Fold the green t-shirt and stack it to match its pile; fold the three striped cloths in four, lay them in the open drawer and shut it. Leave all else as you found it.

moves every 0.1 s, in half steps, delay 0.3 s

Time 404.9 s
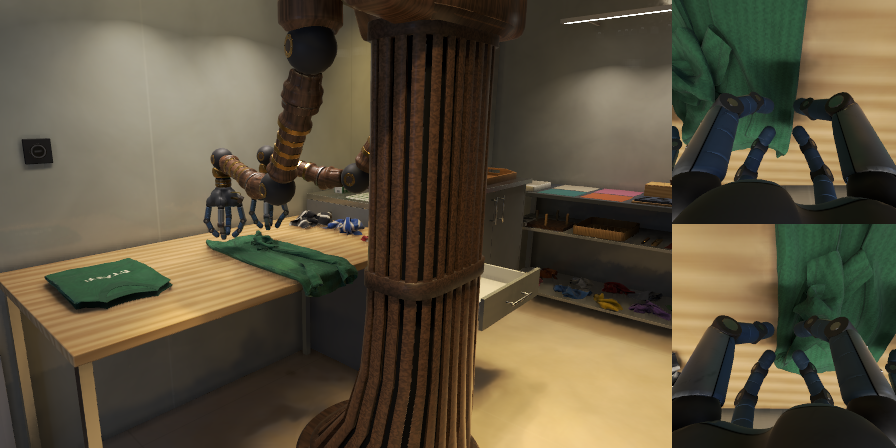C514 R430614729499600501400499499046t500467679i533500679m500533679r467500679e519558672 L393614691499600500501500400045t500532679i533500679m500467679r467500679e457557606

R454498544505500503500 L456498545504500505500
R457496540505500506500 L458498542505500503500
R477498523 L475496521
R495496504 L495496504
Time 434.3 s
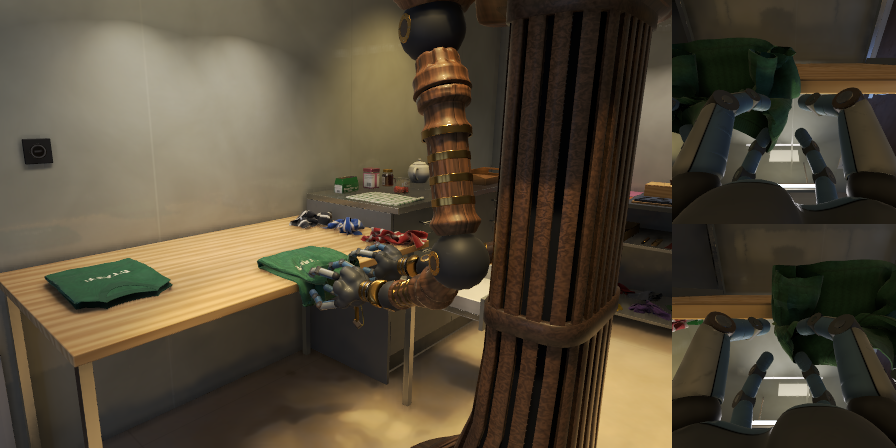C514 R522628636429518569442431458066t500456679i542500679m500542678r458500679e659570556 L489629597429511570456570444066t500544679i542500679m500458679r458500679e557570460

R525494476498500499500 L521492481498500496500
R512496486
L501498498
hold
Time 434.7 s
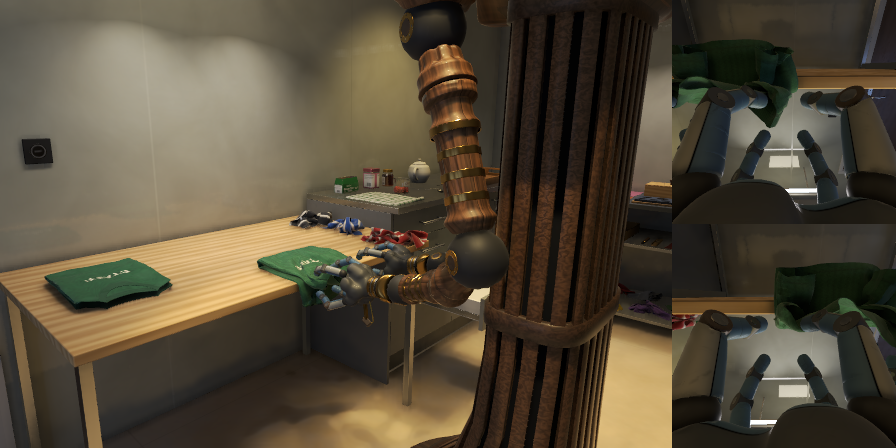C514 R528626630430520568441431459070t500455679i545500679m500545678r455500679e665566551 L495627591429516569459570441070t500545679i545500679m500455679r455500679e564567453

hold
hold
hold
R502502501 L502500501498500499500
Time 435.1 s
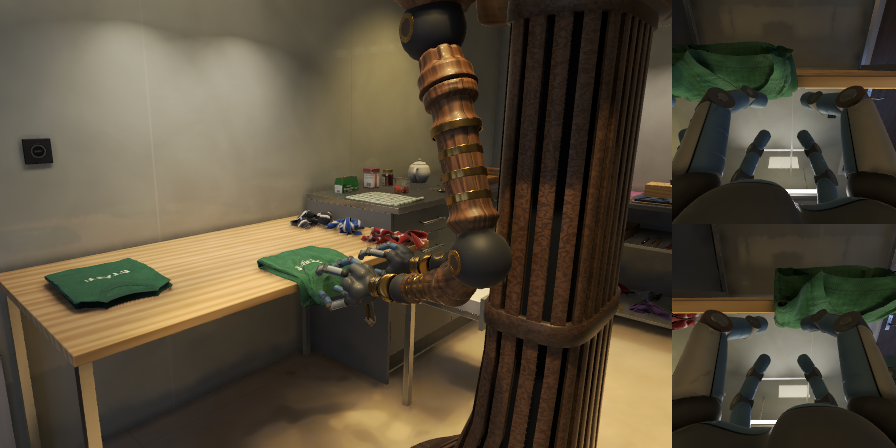C514 R529626629430520568441431459070t500455679i545500679m500545678r455500679e667565550 L495627590429517569459570441070t500545679i545500679m500455679r455500679e564567452

hold
hold
hold
hold
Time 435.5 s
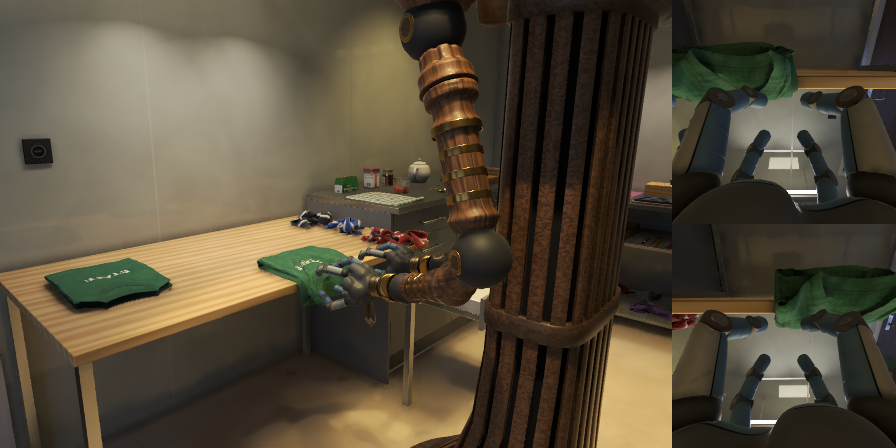C514 R529626629430520568441431459070t500455679i545500679m500545678r455500679e667566550 L495627591430517569459570441070t500545679i545500679m500455679r455500679e565567452

hold
hold
hold
hold
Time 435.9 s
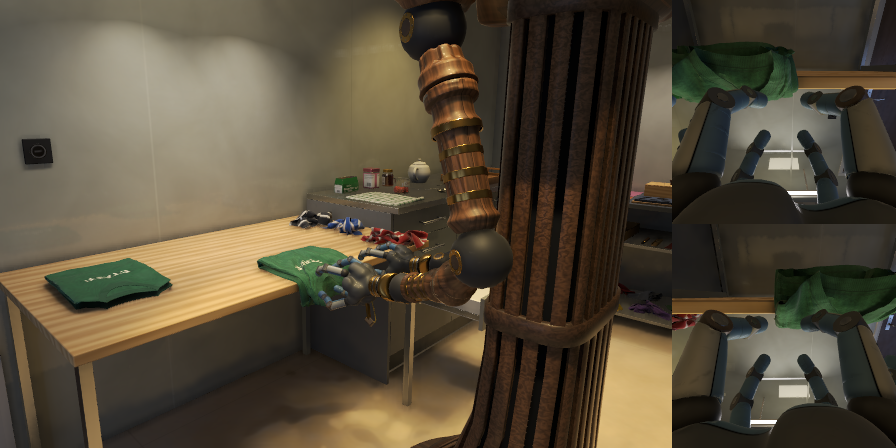C514 R529626629430520568441431459070t500455679i545500679m500545678r455500679e667566550 L495627591430517569460570441070t500545679i545500679m500455679r455500679e565566452

hold
hold
hold
hold
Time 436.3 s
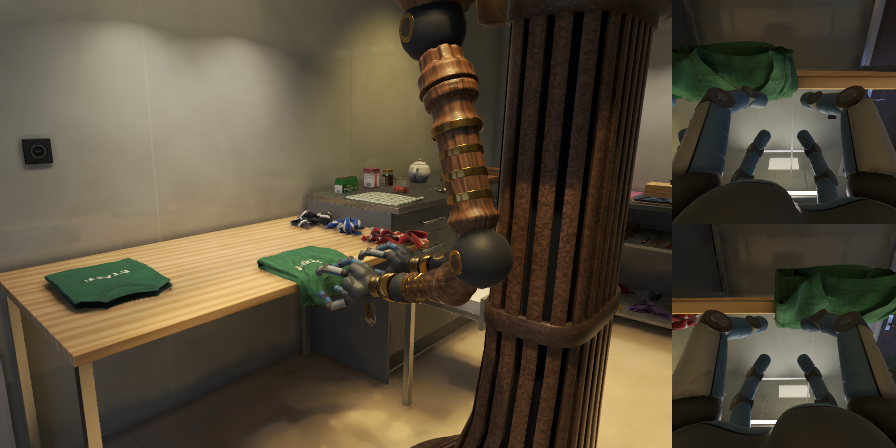C514 R529626629430520568441431459070t500455679i545500679m500545678r455500679e667566550 L495627591430517569460570441070t500545679i545500679m500455679r455500679e565566452

Re505502511
Re508504523
Re510504527
Re510502527
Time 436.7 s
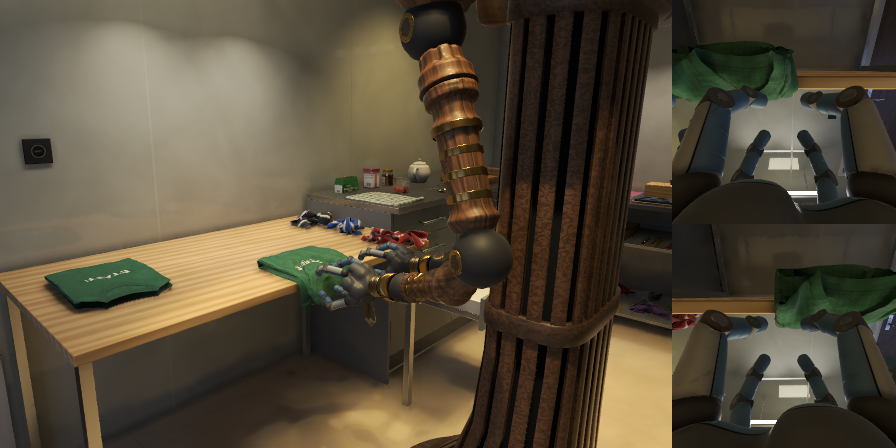C514 R529626629430520568441431459070t500455679i545500679m500545678r455500679e667566550 L495627591430517569460570441070t500545679i545500679m500455679r455500679e565566452

Re509502529
Re508502527
Re508504527
Re506504529
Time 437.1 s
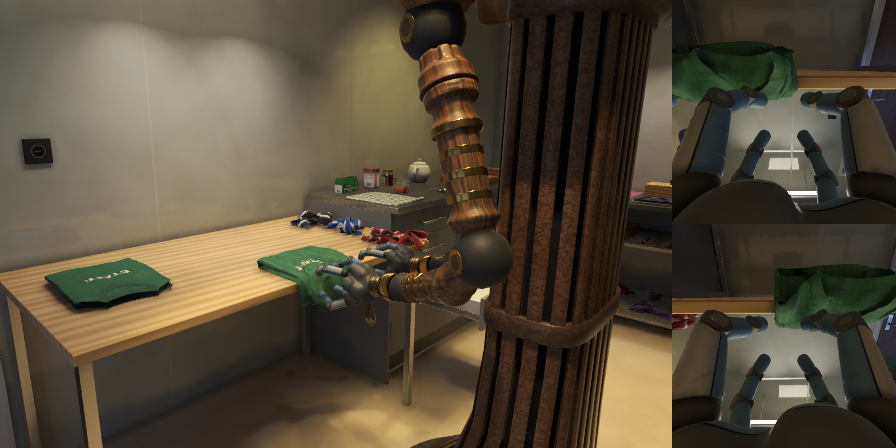C514 R529626629430520568441431459070t500455679i545500679m500545678r455500679e669566556 L495627591430517569460570441070t500545679i545500679m500455679r455500679e565567452

Re506502529
Re506502529
Re505502531
Re504502530
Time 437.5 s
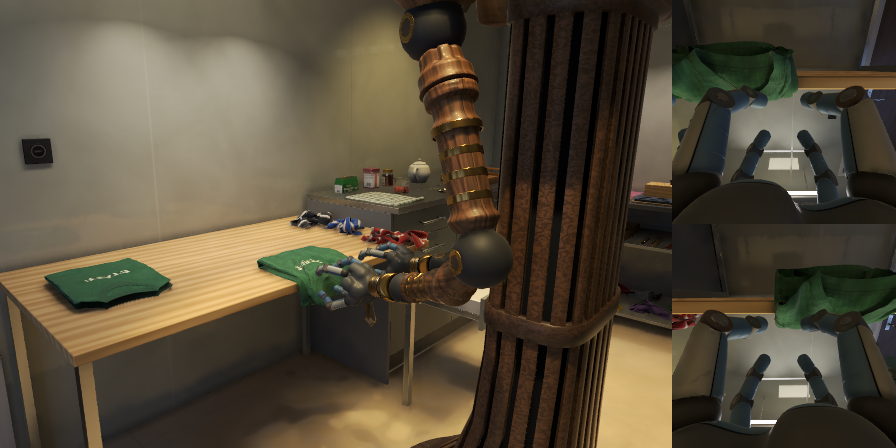C514 R529626629430520568441431459070t500455679i545500679m500545678r455500679e671567562 L495627591430517569460570441070t500545679i545500679m500455679r455500679e565567452

Re504502530
Re504502530
Re502500531
Re502500531
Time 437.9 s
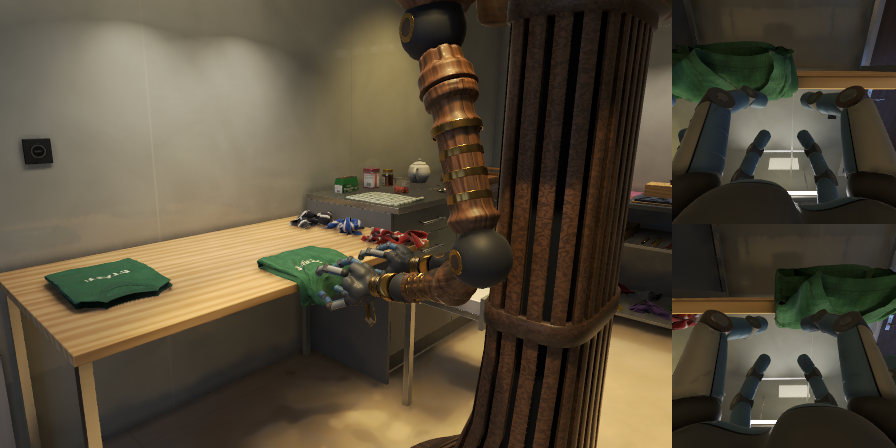C514 R529626629430520568441431459070t500455679i545500679m500545678r455500679e672567569 L495627591430517569460570441070t500545679i545500679m500455679r455500679e565566452

Re501500530
R501496498500500497500e503500527 L498498499
R502484501493502493500e510496507 L496486499493500493500e519494494
R500472503488502486500 L494472498486498488500e536490491
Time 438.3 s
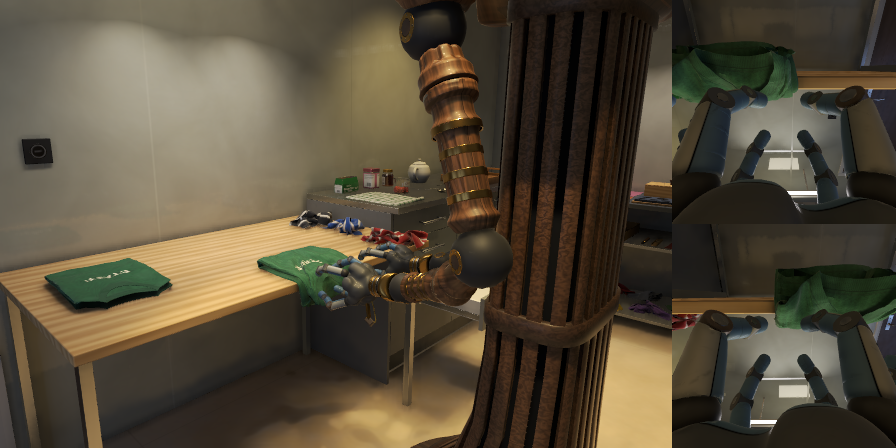C514 R529626629430520568441431459070t500455679i545500679m500545678r455500679e673567576 L495627591430517569460570441070t500545679i545500679m500455679r455500679e565566452

R499466504486500485500 L494464498485500487500e541488495
R502468504486500488500 L494466501486500485500
R502470504486500488500 L492466501488500486500
R499470504488500486500 L492468501488500486500
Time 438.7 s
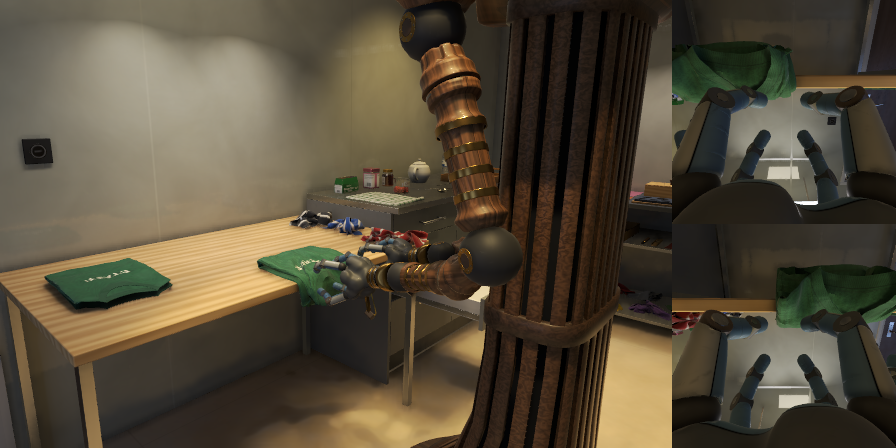C514 R529622630432530567435433464070t500455679i545500679m500545678r455500679e674567578 L494623591430526567464568436070t500545679i545500679m500455679r455500679e569565451

R498464506486500485500 L490464503484500484500e453506486
R498460506483500483500 L489460502481500482500e439510493
R497456505482500480500 L490458503479500478500
R498454506481500479500 L490454503477500477500
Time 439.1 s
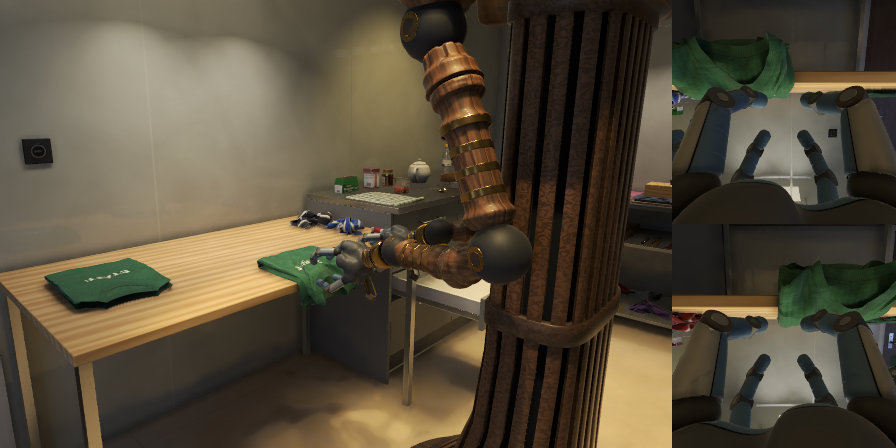C514 R530616631436543563429436471070t500455679i545500679m500545678r455500679e676566577 L492616590434541563472565429070t500545679i545500679m500455679r455500679e572564450

R500454507478500479500 L489452505477500477500
R499454509478500479500t500501500i499500500 L488454504477500477500t500499500i499500500m500501500r501500500
R489458519481502479500t500502499i496500499m500498499r503500499 L478458514478500479500
R474462533481502479500t500501500i499500500m500500501r500500501 L466462527479500481500t500498500
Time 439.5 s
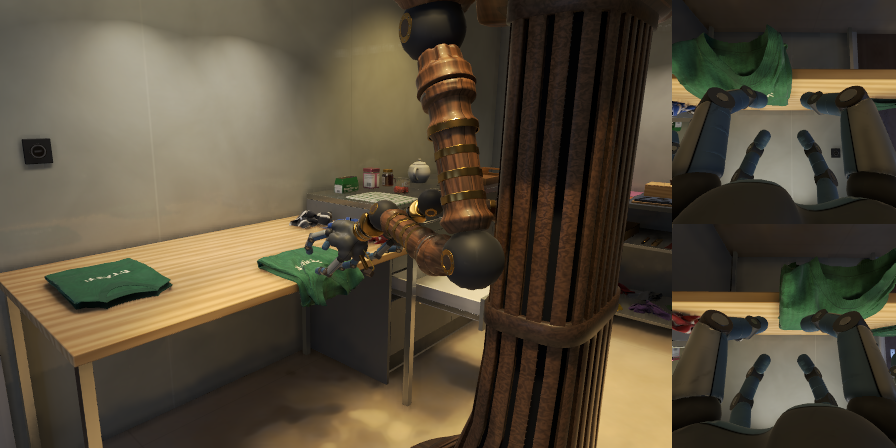C514 R530607632443561555420444479070t500455679i545500679m500545678r455500679e673567580 L490607591443560556482557420070t500545679i545500679m500455679r455500679e561567451

R463466542481502479500t500501500i498500500m500499500r501500500 L457466533479498481500t500497499i497500499m500504499r503500499
R462468544481500479500t500506499i492500498m500493498r507500498 L455466536479498481500t500499500i499500500m500501500r501500500
R464468543482500480500t500502500i498500500m500497500r503500500 L455466536479498481500t500498499i498500499m500503499r503500499
R466464542482502480500t500504499i494500498m500494498r507500498 L456466535479500481500t500494499i492500498m500508498r508500498
